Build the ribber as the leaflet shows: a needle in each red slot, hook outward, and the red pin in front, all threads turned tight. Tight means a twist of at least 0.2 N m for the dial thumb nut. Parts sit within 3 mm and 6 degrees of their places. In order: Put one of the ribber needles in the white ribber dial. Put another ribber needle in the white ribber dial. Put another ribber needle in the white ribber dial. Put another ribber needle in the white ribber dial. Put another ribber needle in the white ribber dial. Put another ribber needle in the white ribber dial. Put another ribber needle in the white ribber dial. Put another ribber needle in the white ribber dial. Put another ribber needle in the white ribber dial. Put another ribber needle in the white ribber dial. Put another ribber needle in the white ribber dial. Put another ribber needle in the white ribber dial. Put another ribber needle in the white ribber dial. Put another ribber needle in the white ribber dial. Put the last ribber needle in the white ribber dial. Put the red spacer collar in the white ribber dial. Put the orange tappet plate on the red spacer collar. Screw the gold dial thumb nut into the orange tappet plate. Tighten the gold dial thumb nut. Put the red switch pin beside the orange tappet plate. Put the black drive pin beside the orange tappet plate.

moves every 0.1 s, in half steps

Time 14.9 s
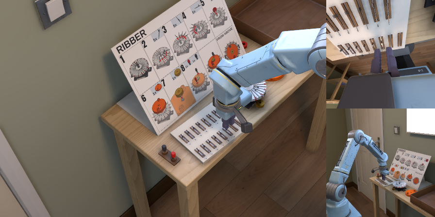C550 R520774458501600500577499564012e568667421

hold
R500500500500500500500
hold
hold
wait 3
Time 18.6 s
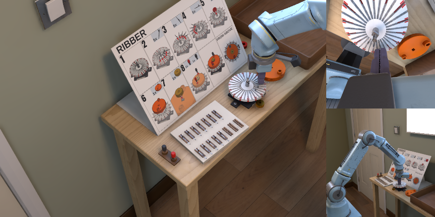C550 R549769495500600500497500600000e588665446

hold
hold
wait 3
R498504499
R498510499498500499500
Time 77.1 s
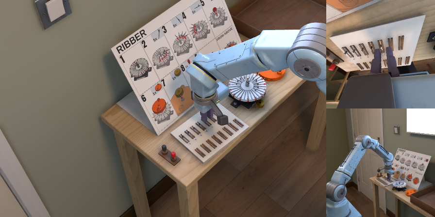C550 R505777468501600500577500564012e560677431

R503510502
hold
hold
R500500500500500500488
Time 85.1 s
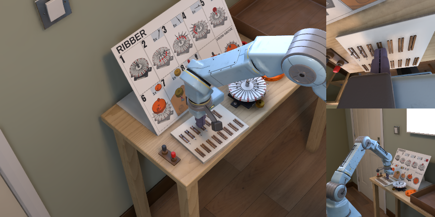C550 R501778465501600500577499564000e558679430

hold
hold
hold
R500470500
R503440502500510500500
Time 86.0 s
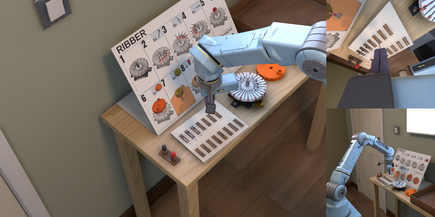C550 R510763472501600500600499508000e564672426

R573498563500602500500
R576502562500602500500
R574508561500600500500
R567512558500594500500
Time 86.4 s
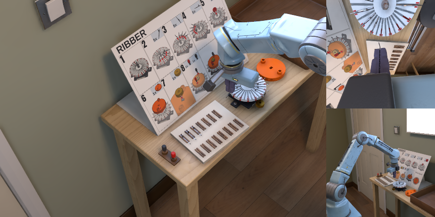C550 R526764485501600500578499438000e566670427

R546524542500566500500
R525534523500534500500
R511524509
R505508504500502500500
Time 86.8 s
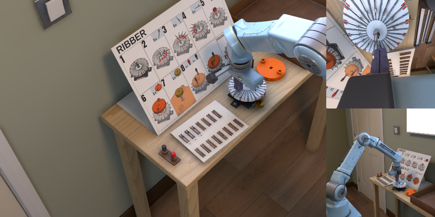C550 R531769490501600500561499421000e564673430

hold
hold
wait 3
R500502497
R498506496
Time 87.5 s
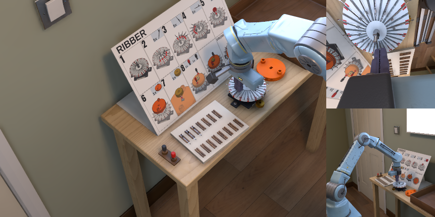C550 R531769490501600500561499421000e564673430

R497506498
R498506499
R500506500
R499506502
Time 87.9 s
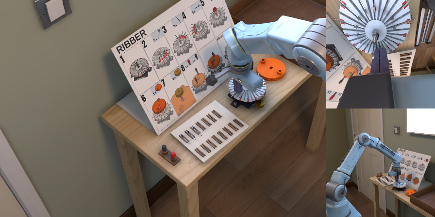C550 R531771489501600500561499421000e564674430

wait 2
R500500500
hold
R500500500500500500510
R500500500500500500506
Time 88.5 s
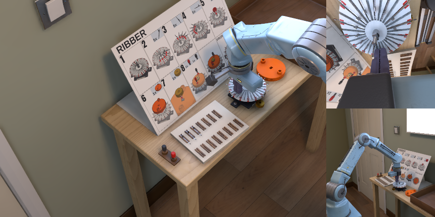C550 R531771489501600500561499421005e564674430

hold
hold
hold
R497492500
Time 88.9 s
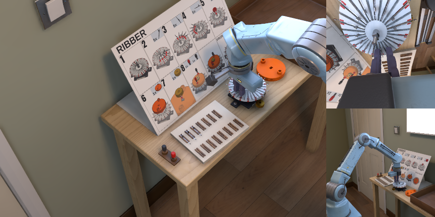C550 R531771489501600500561499421012e564674430

R494484498500498500500
R484472488500482500500
R470464476500460500500
R449474458500434500500
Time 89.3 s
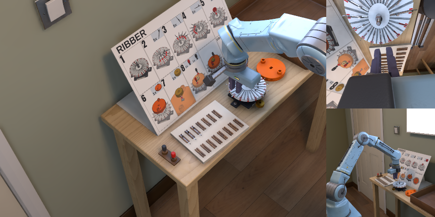C550 R526765486501600500576499435012e565672428

R432490441500416500500
R422498434500408500500
R421500432500406500500
R421500432500406500500
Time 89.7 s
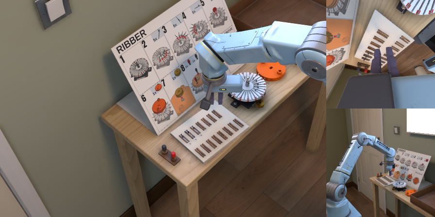C550 R509764472501600500600499499012e564672426

R422504434500406500500
R435524444500408500500
R449548458500416500500
R473552479500444500500
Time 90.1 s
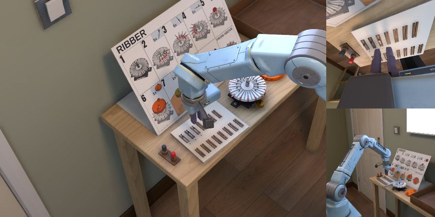C550 R497771461501600500580499559012e558677426

R492542494499476502500
R500524500
hold
R500500500502500501500
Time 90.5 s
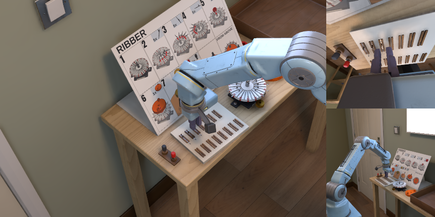C550 R496775461501600500577500564012e557680428

hold
hold
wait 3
R500508500
R502514501498502499500
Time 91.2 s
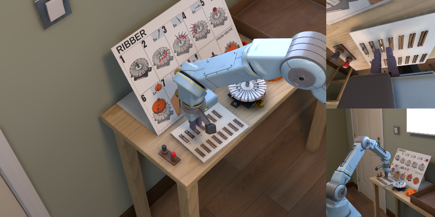C550 R496776461501600500577499564012e557680428

R503516502
R503510502500500500500
hold
hold
R500500500500500500488
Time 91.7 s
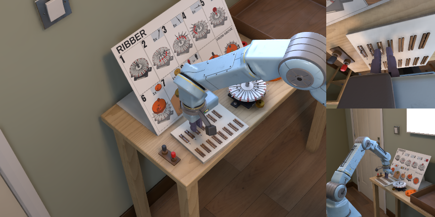C550 R497778461501600500577499564012e556681428

hold
hold
hold
hold
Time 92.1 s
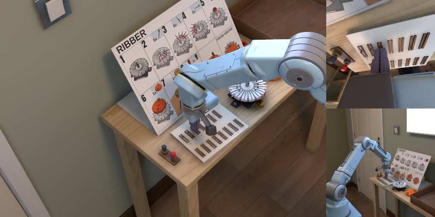C550 R497778461501600500577499564000e556681428

hold
hold
hold
R500472500
R505444504500506500500
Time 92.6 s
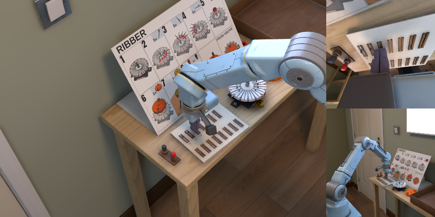C550 R497778461501600500577499564000e557680428

R526430515500532500500
R548436533500560500500
R571458549500574500500e534464489
R587486561500578500500
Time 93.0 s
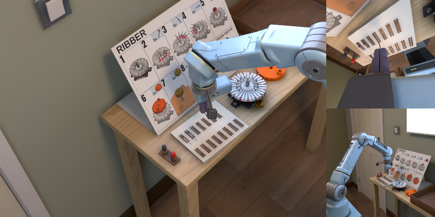C550 R506763467500600500595499531000e564672425

R595500567500580500500
R596500568500580500500
R590506563500576497500
R579514558500568497500
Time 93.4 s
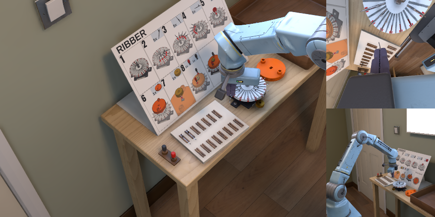C550 R527764481501600500596499472000e569668428

R554524538500544500500
R526530518500518500500
R508522506
hold
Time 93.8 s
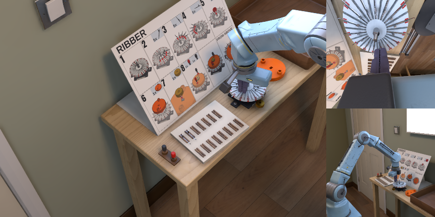C550 R534769487502600500588498453000e569669431

R500500500500500500500
hold
hold
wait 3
R501506498502500501500
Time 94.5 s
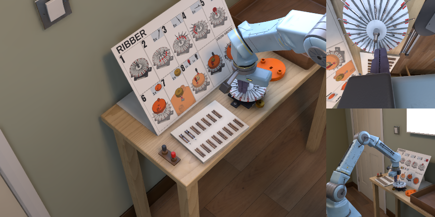C550 R534769487502600500588498453000e569670431

R501512498
R498510499
R497508500
hold
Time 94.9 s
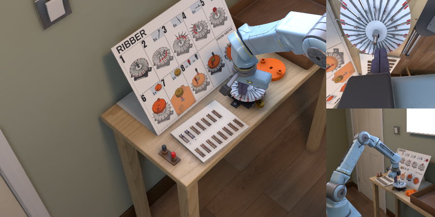C550 R534771487501600500588499453000e569670431

hold
hold
R500500500500500500510
R500500500500500500506
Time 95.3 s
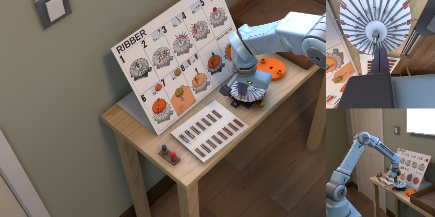C550 R534771487501600500588499453000e568670431

hold
hold
R498496499
R497488498
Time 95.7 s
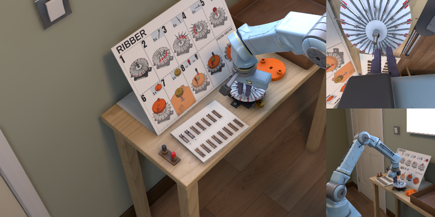C550 R534770487501600500588499453012e569670431

R488478493500494500500
R475468483500480500500
R453470466500462500500
R427482447500444500500
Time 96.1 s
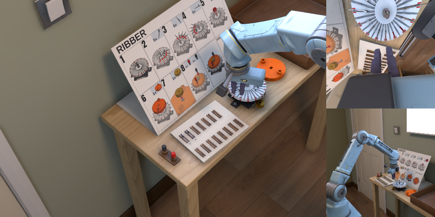C550 R526764481501600500596499472012e569668428

R408494435500432500500
R404500432500430500500
R404500432500430500500
R405500433500430500500
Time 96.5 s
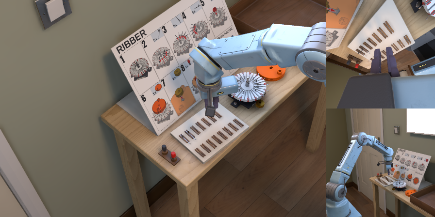C550 R506764467501600500597499524012e564672425

R413514436500432500500
R427538447500434500500
R452552464500448500500
R480548487499472502500
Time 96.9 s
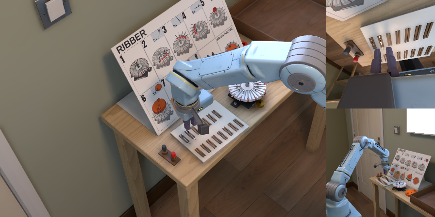C550 R492772457501600500578499562012e556680424

R497534498499490502500
R502516501
hold
hold
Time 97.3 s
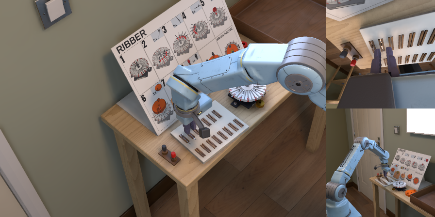C550 R492775457501600500577500564012e554681426

hold
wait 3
R500510500
R502516501
R502516501
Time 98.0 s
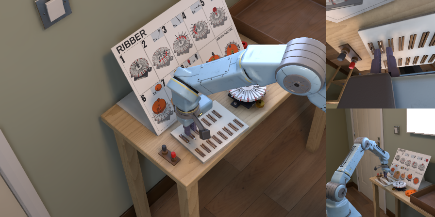C550 R492777457501600500577499564012e554682426

R502508501
R502504501
hold
hold
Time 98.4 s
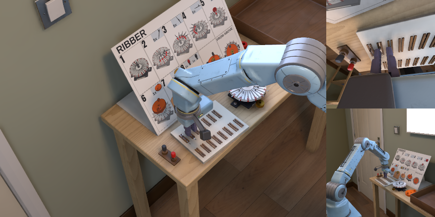C550 R493778457501600500577500564012e554682426

R499500502500500500488
hold
R500500500
hold
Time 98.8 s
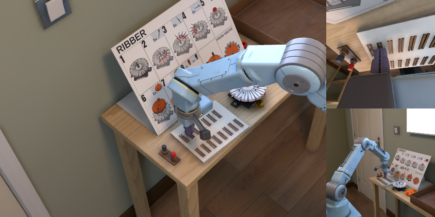C550 R493778458501600500577500564000e554683426

hold
hold
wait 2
R500468500500502500500
R506436502500506500500
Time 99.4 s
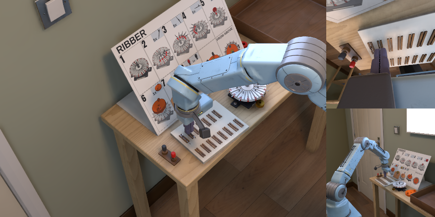C550 R493774458500600500578500563000e554682426

R535424520500522500500
R565442541501540498500
R589466558500548500500
R603488563500548500500
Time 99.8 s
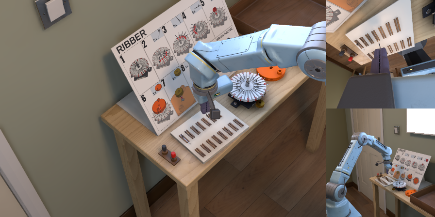C550 R508763467500600501592499538000e564672425

R609500571498548499500
R611502570498548499500
R606506569501548498500
R597510561501544498500
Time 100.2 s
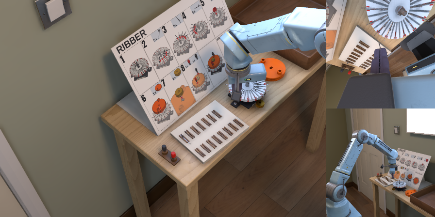C550 R531764481501600500600499503000e573666430

R566524542500530500500
R534534522500514500500
R512524507
hold
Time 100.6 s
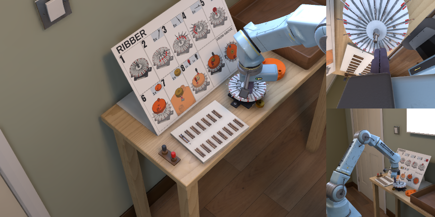C550 R538769486501600500600499493000e575666434

R500500500
hold
R500500500
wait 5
R498508499500502500500
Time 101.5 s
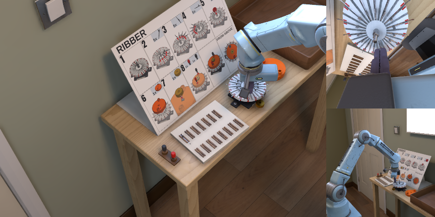C550 R538769486501600500600499493000e575666434

R498514499
R498512499
R498506499
R498504499
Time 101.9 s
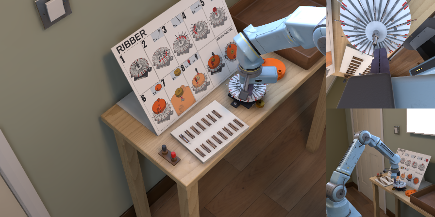C550 R538771486501600500600499492000e574667434

hold
hold
R500502500499500502510
R500502500499500502506
hold
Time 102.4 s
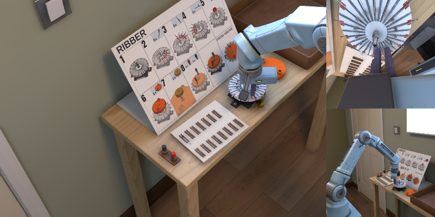C550 R538771485501600500600499492015e574667435

hold
R498494499
R497488498
R487476490500494500500
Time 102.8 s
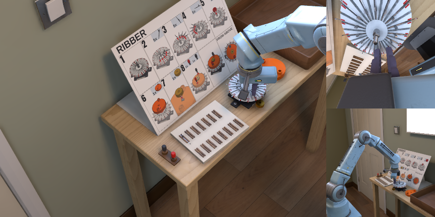C550 R537770485501600500600499492012e574667434

R471466479500486500500
R443468463500474500500
R414482445501464498500
R395496433501458498500
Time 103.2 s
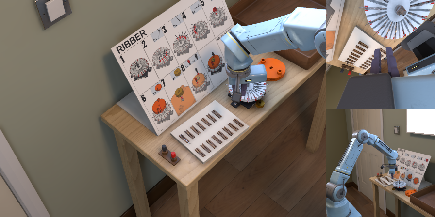C550 R526764478501600500600499510012e572666429

R387500426500456500500
R391500429500456500500
R391500429500456500500
R398512432499456502500
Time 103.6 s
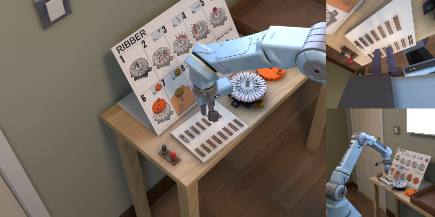C550 R502764462502600500591498542012e562673424

R409532441499456502500
R435546459500466500500
R469552481502482501500
R495540496500492503500
